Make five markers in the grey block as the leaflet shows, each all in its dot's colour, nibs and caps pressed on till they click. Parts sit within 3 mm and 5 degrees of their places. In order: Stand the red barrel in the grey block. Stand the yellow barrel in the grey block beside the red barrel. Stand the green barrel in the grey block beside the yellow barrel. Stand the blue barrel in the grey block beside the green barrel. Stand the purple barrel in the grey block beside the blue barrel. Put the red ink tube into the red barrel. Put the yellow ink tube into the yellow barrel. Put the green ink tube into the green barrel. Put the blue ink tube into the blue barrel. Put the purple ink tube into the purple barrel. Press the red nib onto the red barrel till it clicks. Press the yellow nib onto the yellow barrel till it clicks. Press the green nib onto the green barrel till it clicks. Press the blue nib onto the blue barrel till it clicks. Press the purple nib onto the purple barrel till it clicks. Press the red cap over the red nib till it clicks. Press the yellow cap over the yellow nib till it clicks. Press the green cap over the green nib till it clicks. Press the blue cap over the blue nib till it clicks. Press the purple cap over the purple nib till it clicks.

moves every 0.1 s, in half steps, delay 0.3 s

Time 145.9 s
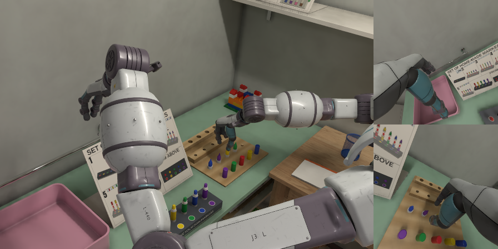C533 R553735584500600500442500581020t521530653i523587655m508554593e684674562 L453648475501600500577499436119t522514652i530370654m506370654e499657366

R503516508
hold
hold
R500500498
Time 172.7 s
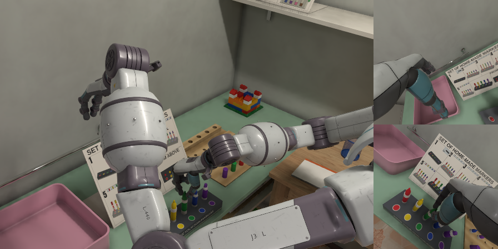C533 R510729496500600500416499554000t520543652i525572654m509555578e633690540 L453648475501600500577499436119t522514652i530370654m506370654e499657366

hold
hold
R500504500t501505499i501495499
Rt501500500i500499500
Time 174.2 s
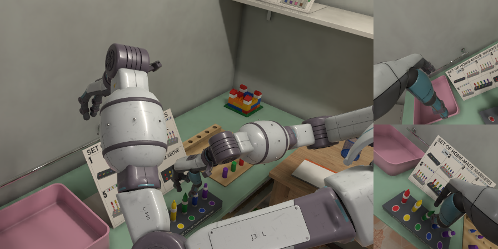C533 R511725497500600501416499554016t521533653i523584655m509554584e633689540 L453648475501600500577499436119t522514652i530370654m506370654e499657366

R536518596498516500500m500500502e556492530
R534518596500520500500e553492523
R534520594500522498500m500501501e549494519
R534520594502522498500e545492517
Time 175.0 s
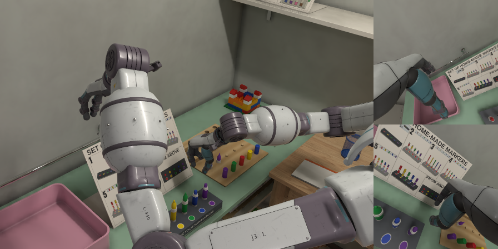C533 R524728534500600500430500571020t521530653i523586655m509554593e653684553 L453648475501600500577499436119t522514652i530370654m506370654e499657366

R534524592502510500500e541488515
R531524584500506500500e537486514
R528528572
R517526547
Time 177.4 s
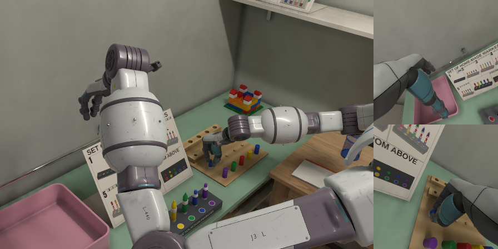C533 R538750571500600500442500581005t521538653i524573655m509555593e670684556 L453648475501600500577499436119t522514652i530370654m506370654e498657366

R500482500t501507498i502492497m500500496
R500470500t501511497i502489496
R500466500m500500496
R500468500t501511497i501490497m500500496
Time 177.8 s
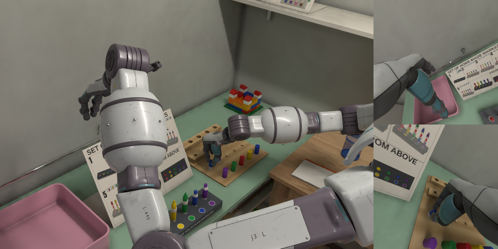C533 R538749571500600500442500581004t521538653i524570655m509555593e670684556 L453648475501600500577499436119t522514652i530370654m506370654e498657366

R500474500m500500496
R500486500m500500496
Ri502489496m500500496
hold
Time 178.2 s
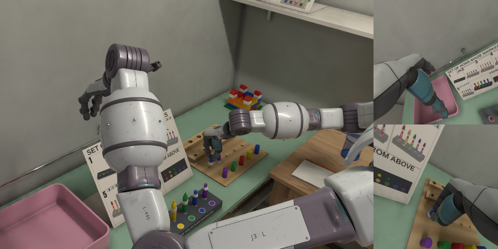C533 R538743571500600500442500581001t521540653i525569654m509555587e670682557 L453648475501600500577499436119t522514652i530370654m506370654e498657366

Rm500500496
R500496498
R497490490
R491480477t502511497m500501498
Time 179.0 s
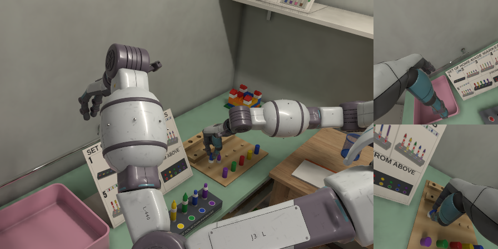C533 R537739568500600500442500581001t521540653i525569655m509555579e670681558 L453648475501600500577499436119t522514652i530370654m506370654e498657366

R474462406500476500500e470502496
R474464404500474500500e468500494
R472464404500474500500e464500494
R472464404500474500500e460500491
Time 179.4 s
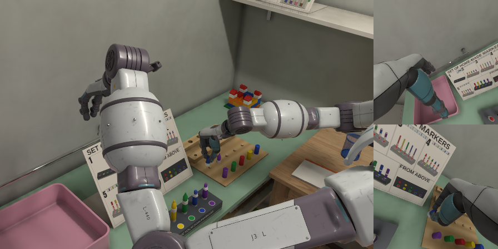C533 R532731551499600500435499576002t521540653i525569655m509556578e664681557 L453648475501600500577499436119t522514652i530370654m506370654e499657366

R472468404500476500500e457504487
R472466406500482502500e451506483
R474472410498490500500e447510479
R477478418498494500500e447512475
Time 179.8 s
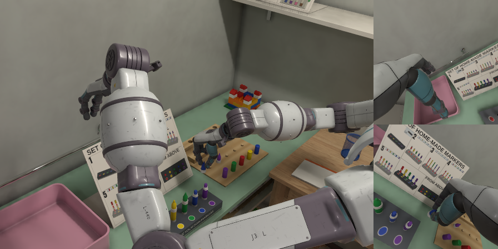C533 R526723530499600501421498562002t521540653i525569655m509556578e656682555 L453648475501600499577499436119t522514652i530370654m506370654e499657366

R482490443e461510480
R490502465
R497506484t503511497i501490497
hold
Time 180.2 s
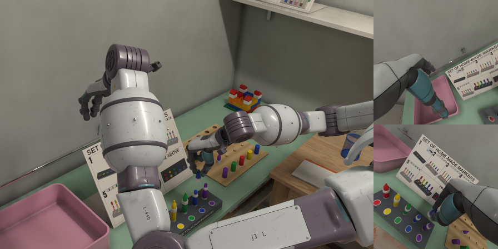C533 R521716511498600501416498554002t521540653i525569655m509556578e645684551 L453648475501600500577499436119t522514652i530370654m506370654e499657366

hold
hold
R500510500
R500520500500500502500
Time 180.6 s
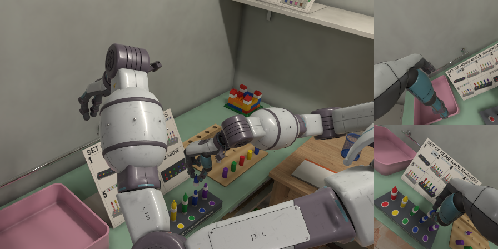C533 R519717506498600501416498554002t521540653i524569655m509556578e642685549 L453648475501600500577499436119t522514652i530370654m506370654e498657366

R502528500502500502500
R502530502502500502500
R502530500
R500526500
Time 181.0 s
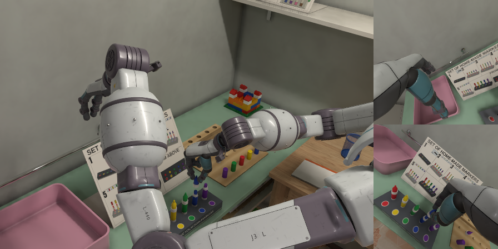C533 R519719506498600501416498554002t521540653i524569655m509556578e643686548 L453648475501600500577499436119t522514652i530370654m506370654e499657366

R500522500
R500520500
R500520500e504502500
R500518498
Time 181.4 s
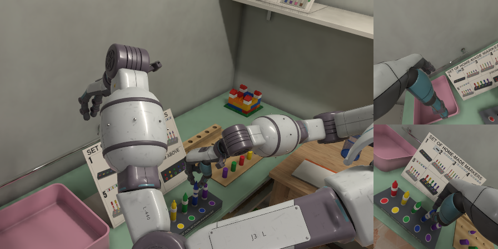C533 R520725506497600502416497554002t521540653i524569655m509556578e645688547 L453648475501600500577499436119t522514652i530370654m506370654e499657366

R500510500
hold
R500502500
hold
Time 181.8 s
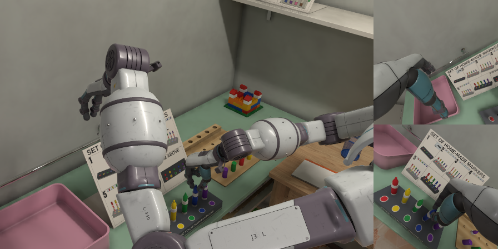C533 R519729506497600502416497554002t521540653i524569655m509556578e646689546 L453648475501600500577499436119t522514652i530370654m506370654e499657366

hold
hold
R500504500
R500508500
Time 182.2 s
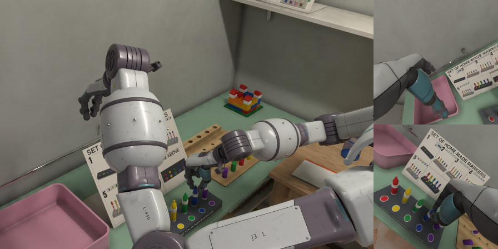C533 R519730506497600502416497554002t521540653i524569655m509556578e646689546 L453648475501600500577499436119t522514652i530370654m506370654e499657366

R500512500
R502518500
R502524500
R502526500
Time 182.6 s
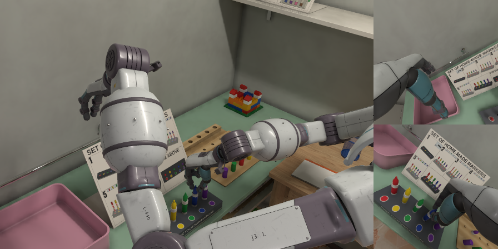C533 R519730506497600502416496554001t521540653i524569655m509556578e646689546 L453648475501600500577499436119t522514652i530370654m506370654e499657366

R502528500t501510498i502489496
R500530502
R500530502
hold
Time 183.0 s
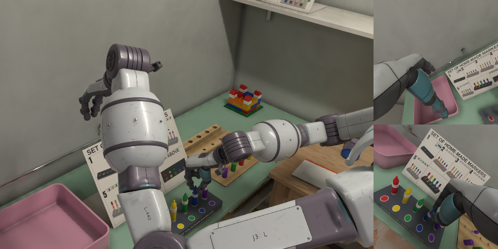C533 R519730506496600502416496554001t521540652i524569655m509556578e646690546 L453648474501600500577499436119t522514652i530370654m506370654e499657366

hold
R502528502
R502518502
R500508502
R500502502
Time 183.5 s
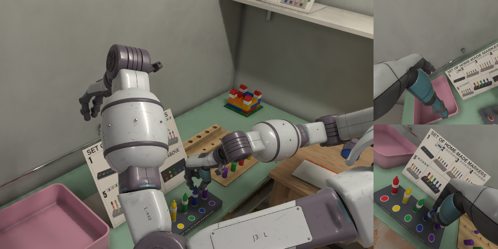C533 R519731506496600501416496554002t521540652i525569655m509556578e646690546 L453648474501600500577499436119t522514652i530370654m506370654e499657366

R500498502
R500494500
R500490500
hold
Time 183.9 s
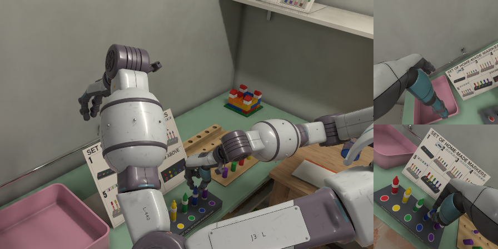C533 R520730506497600501416497554002t521540653i525569655m509556578e646690546 L453648475501600500577499436119t522514652i530370654m506370654e498657366

hold
R500502500
hold
hold
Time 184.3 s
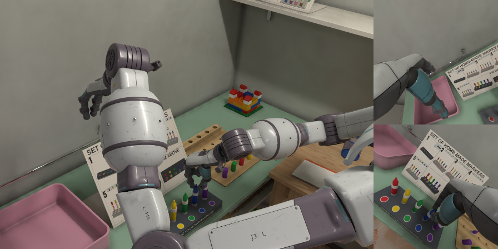C533 R520729506497600502416497554002t521540653i525569655m509556578e646690546 L453648475501600500577499436119t522514652i530370654m506370654e498657366

R500508500e500496502
R500514500
hold
hold
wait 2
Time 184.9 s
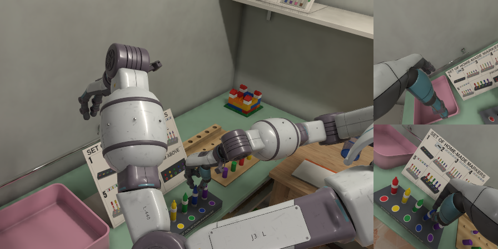C533 R519730506497600502416496554002t521540653i525569655m509556578e646689546 L453648475501600500577499436119t522514652i530370654m506370654e499657366

hold
R500504498
R500506498
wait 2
Rt501505498i501494498
R500506500t501500500i500499500
Rt500499500i500501500
hold
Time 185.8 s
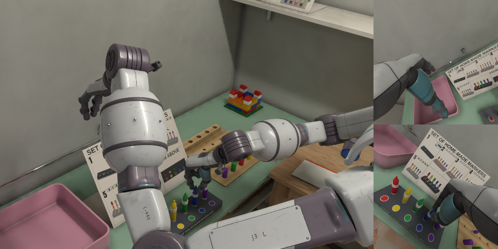C533 R519730506497600502416496554002t521540653i525569655m509556578e646689546 L453648475501600500577499436119t522514652i530370654m506370654e499657366

R502504500t500499500i500501500
R502500500t500499500i500501500
R500488500t500495500i499505500m500500501
R500476502t501491500i498513499m500500502
R503464514t501489500i498515499m500499509
R512462531500502500500t501494500i499511500m500499506
R522480562500506500500t500498500m500499509e532476530
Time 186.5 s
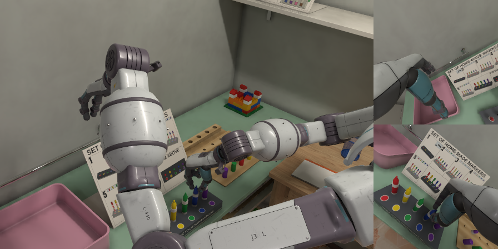C533 R520729506497600502416497554006t520537653i524572655m509556578e646689546 L453648475501600500577499436119t522514652i530370654m506370654e499657366

R533502586500508498500t500502500m500500506e552476535
R536514598498512498500m500500506e558482530
R536518596498516500500e557486524
R536518594500520500500e551488519
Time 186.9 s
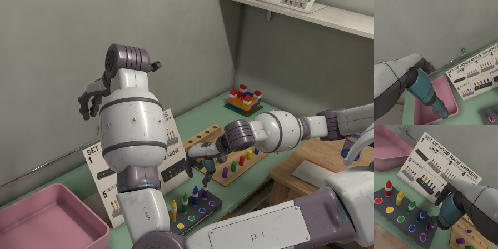C533 R522723513497600502417496556022t521528653i523586655m509554586e649686550 L453648474501600500577499436119t522514652i530370654m506370654e499657366

R536518594500522498500e545490515
R536522596498522498500e541490513
R536522596498522498500e539488513
R536522596500520498500e537488512
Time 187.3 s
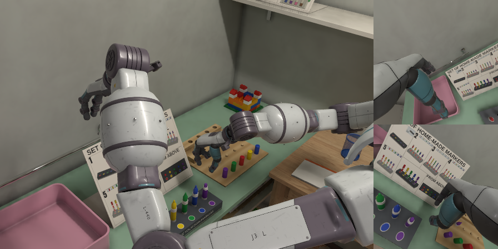C533 R530726534497600501424497565020t521530653i523587655m509554592e661682556 L453648475501600500577499436119t522514652i530370654m506370654e499657366

R534520594500518498500e535486510
R536524594500514498500e535486510
R534524592502510500500e535484510
R535528586502506500500e533486510
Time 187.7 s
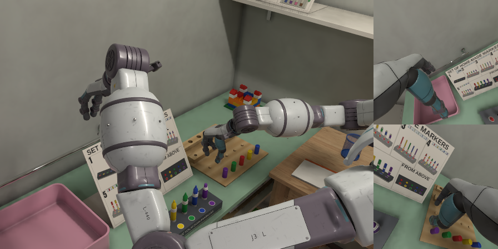C533 R538730555499600500435499576020t521530653i523587655m509554592e670680559 L453648475501600500577499436119t522514652i530370654m506370654e499657366

R527526574e528488508
R519528547500502500500
R509528521
R502516506
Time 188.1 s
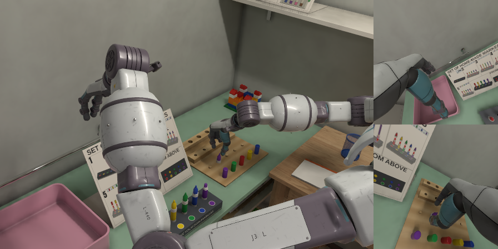C533 R546736575500600500442500581020t521530653i523587655m509554592e678676561 L453648475501600500577499436119t522514652i530370654m506370654e499657366

hold
R500500500
hold
Rt500501500i500499500
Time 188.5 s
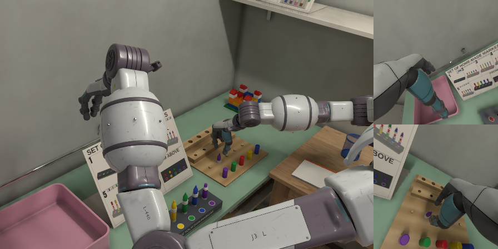C533 R548741582500600500442500582020t521530653i523587655m509554592e680676561 L453648475501600500577499436119t522514652i530370654m506370654e499657366

R500508500t500504500i500496500
R500516500
R500526500t500504500i500495500
R500530500t500503500i500495500
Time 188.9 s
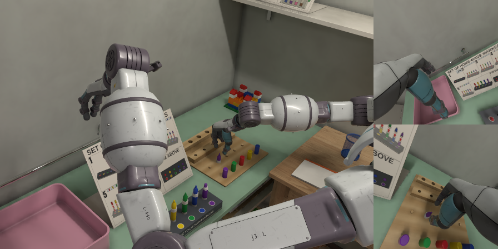C533 R548741582500600500443500582020t521530653i523587655m509554592e680676561 L453648475501600500577499436119t522514652i530370654m506370654e499657366

R500530500t500503500
R500526500t500503500i501495500
R500518498t500503500i501495500
R500510498t500504500i501495500
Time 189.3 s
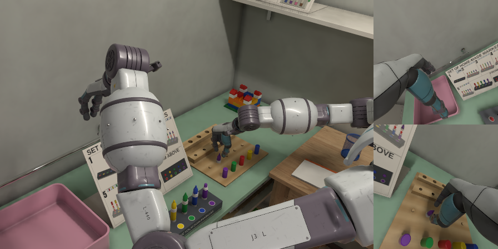C533 R548746582500600500443500582013t522534653i523581655m509554592e680678560 L453648475501600500577499436119t522514652i530370654m506370654e499657366

R500504500i500495500
Rt499504500i500495500
Rt499504500i500495500
Rt500501499i500498499
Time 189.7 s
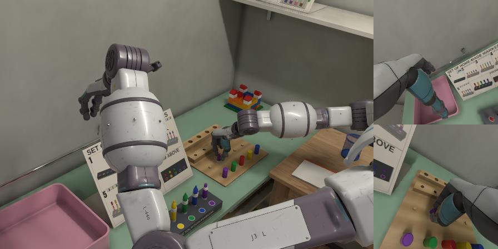C533 R548750582500600500443500582006t522538653i524575655m509554592e680680559 L453648475501600500577499436119t522514652i530370654m506370654e499657366

Rt501506498i501494498m500500498
R500500500t502510497i502490496m500499496
R500490500t502511497
R500482502t502511497i502489496m500500496
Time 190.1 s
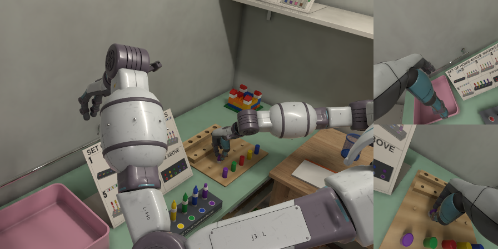C533 R548750582500600500443500582003t521540653i524572655m509554592e680680558 L453648475501600500577499436119t522514652i530370654m506370654e499657366

R500472502i501490497m500500496
R500466498m500500496e501482512
R498466498m500500496
R498474500
